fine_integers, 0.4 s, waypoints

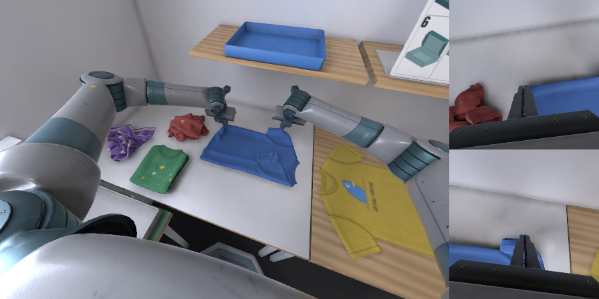R 774 -68 858, 51 -1 -86, -1 -100 0, 3. L 734 218 825, 46 -1 -89, -1 -100 0, 3. Base. Head 18 52. Camera 128 24 1422, 58 19 -79, 31 -95 0
77402,-6806,85806,30230,-186,8371,348,73368,21798,82512,30465,-217,7489,336,0,0,0,3151,9093

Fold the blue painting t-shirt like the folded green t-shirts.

71679,-6710,88377,29734,-180,10013,525,71024,21910,83870,30029,-222,9098,0,10,6,1,3152,9091
